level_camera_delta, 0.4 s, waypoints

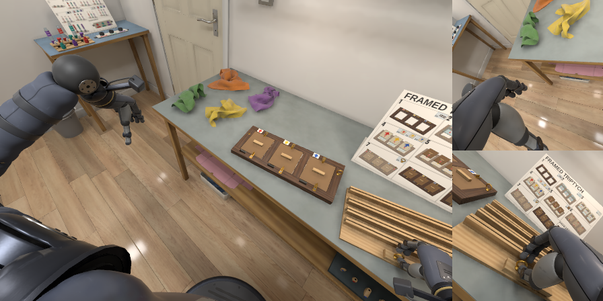R 478 566 115, 17 94 30, 46 -34 82, 10, tips 15 35 123, 23 59 125, 6 60 124, -10 40 65, -21 39 58. L -280 385 423, 1 99 -15, 6 -15 -99, 96, tips 15 12 123, 21 -106 124, 4 -106 125, -13 -107 122, -28 -104 102. Base. Camera 612, 0 75 66, 100 0 0

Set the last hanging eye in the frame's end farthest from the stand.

R500505500499500500495t500502501i501495501m500497501r500500501l500500501 L500500500 B500500500
